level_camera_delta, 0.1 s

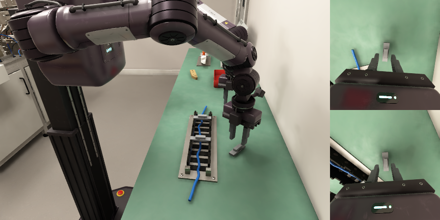R 222 467 599, 0 100 0, 66 0 -75, 35. L 265 468 861, 0 100 0, 85 0 -53, 35. Base. Camera 524, -3 49 87, 100 6 0

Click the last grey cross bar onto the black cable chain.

R499500499500500500500 L500499498500500500500 B500500500
